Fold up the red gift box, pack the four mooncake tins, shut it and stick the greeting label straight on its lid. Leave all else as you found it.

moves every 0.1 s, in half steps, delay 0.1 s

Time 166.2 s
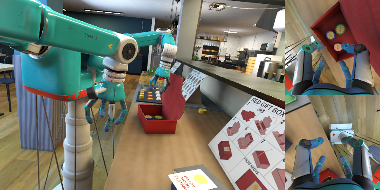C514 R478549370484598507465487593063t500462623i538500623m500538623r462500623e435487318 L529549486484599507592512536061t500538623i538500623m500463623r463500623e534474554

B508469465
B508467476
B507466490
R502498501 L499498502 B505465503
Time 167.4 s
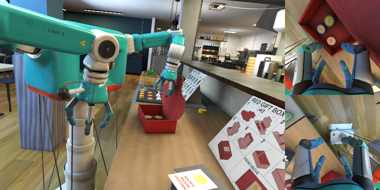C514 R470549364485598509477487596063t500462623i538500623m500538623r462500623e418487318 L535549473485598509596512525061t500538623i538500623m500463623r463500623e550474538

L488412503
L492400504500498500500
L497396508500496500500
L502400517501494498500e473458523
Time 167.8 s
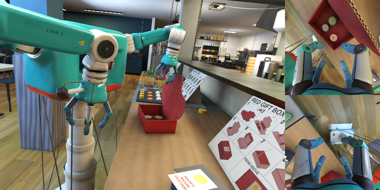C514 R469549364485598509477487596063t500462623i538500623m500538623r462500623e417487319 L534529474485599508596512525062t500538623i538500623m500462623r462500623e546467541

L517424538502492494500
L537452555503488490500
L553478569502482487500
L562492581501478486500
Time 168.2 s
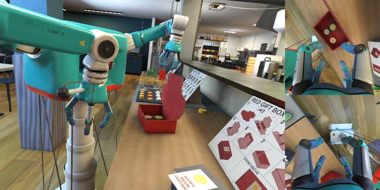C514 R469549364485598509477487596063t500462623i538500623m500538623r462500623e418487318 L540515483491599508594506533063t500538623i538500623m500462623r462500623e540462549

L563498587501478486500
L563498587500478483500
L564498585500478483500
L564498585499478484500
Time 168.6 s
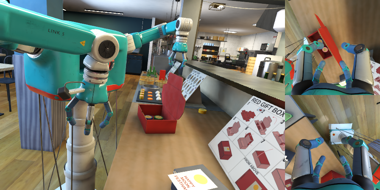C514 R470549364485598509477487596063t500462623i538500623m500538623r462500623e418487318 L555515501501600508587495549063t500538623i538500623m500462623r462500623e531465564

L564498585499478484500
L562498584498478483500
L562498584498478483500
L564498585498478483500
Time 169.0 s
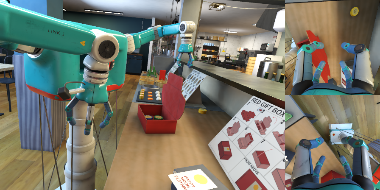C514 R470549364485598509477487596063t500462623i538500623m500538623r462500623e418487318 L570515520512599507577487563063t500538623i538500623m500462623r462500623e521468574

L564498585495478484500
L564500585495478484500
L562504584495478484500
L563512579496480485500
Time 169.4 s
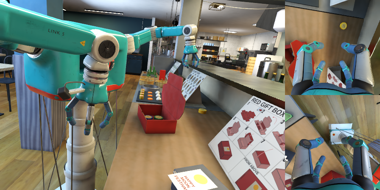C514 R470549364485598509477487596063t500462623i538500623m500538623r462500623e418487318 L585515539522597506563481576063t500538623i538500623m500462623r462500623e515470579

L561534568497484488500
L556560552496488489500
L548580533498492493500
L537592517
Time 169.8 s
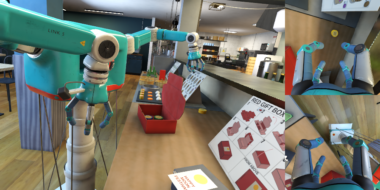C514 R470549364485598509477487596063t500462623i538500623m500538623r462500623e418487318 L598526553530595506552479583063t500538623i538500623m500462623r462500623e515470579

L533598509
L532598507
L531598505e547518470
L530598507e551520465
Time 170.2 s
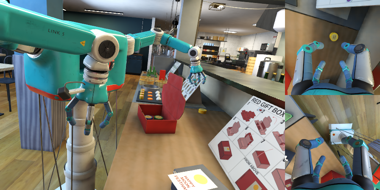C514 R470549364485598509477487596063t500462623i538500623m500538623r462500623e418487318 L606548555530595507551478583063t500538623i538500623m500462623r462500623e523474575

L532594507
L530596507
L525582506
L519560504
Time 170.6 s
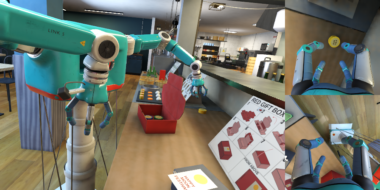C514 R470549364485598509477487596063t500462623i538500623m500538623r462500623e418487318 L613570556530595507551478583063t500538623i538500623m500462623r462500623e534480567

L509530502
L502508501
hold
hold
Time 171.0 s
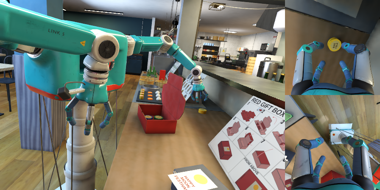C514 R470549364485598509477487596063t500462623i538500623m500538623r462500623e418487318 L615577557530595507551478583063t500538623i538500623m500462623r462500623e538486563

hold
hold
L500496500
L500494500
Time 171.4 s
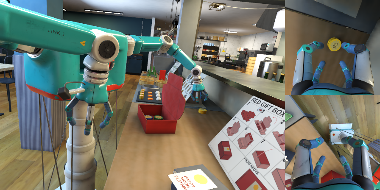C514 R470549364485598509477487596063t500462623i538500623m500538623r462500623e418487318 L615577557530595507551478583063t500538623i538500623m500462623r462500623e538486563

hold
hold
hold
L507514498t500505500i506500500m500494500r494500500
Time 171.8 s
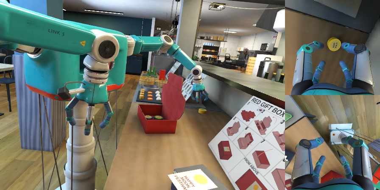C514 R470549364485598509477487596063t500462623i538500623m500538623r462500623e418487318 L615576556530595507551478583063t500538623i538500623m500462623r462500623e538486563

L515532496
L524550495
L528558496t500502500
L525552496
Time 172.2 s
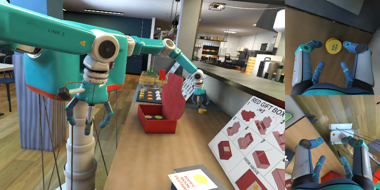C514 R470549364485598509477487596063t500462623i538500623m500538623r462500623e418487318 L619585556530595506551478583072t500543623i543500623m500457623r457500623e542491559

L518542499e521544466
L513536502e513540472
L510530503
L505520504
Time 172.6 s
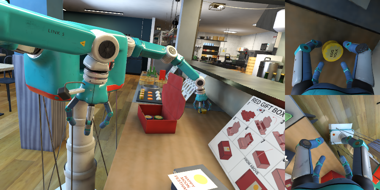C514 R470549364485598509477487596063t500462623i538500623m500538623r462500623e418487318 L623595555530595506551478583073t500543623i543500623m500457623r456500623e546502552

hold
L499502502500502500500
Lm500499501
hold
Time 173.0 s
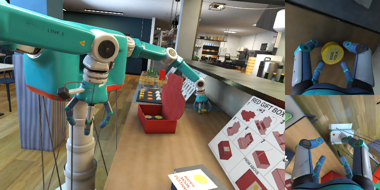C514 R469549364485598509477487596063t500462623i538500623m500538623r462500623e418487318 L623596556530595506551479583073t500543623i543500623m500457623r456500623e546506551

Lt500496500i496500500m500504501r504500500
Lt500488500i488500500m500512500r512500500
L499502502t500488500i488500500r512500500
Lt500488500i488500500m500512500r512500500
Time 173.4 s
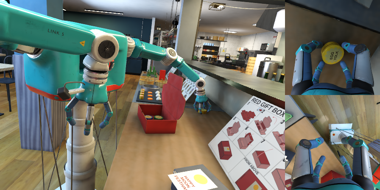C514 R469549364485598509477487596063t500462623i538500623m500538623r462500623e418487318 L623596556530595506551479583061t500537623i538500623m500462623r462500623e546506551

Lt500496499i495500499m500505499r506500499
Lt500491497i486500496m500514496r514500496
Lt500485494i477500491m500523491r523500491
Lt500483493i476500490m500525490r524500490
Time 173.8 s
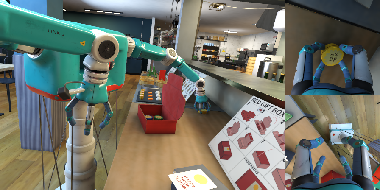C514 R470549364485598509477487596063t500462623i538500623m500538623r462500623e418487318 L623597556530595506551479583052t500532623i533500623m500467623r468500623e546506551

Lt500484494m500524491
Li477500491
L497494500
L491472498
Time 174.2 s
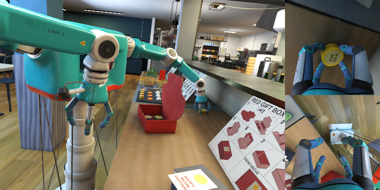C514 R470549364485598509477487596063t500462623i538500623m500538623r462500623e418487318 L623597556530595506551478583050t500531622i532500622m500468622r468500623e546506551

L484446498
L474420495
L468404493
L465396494e465416541
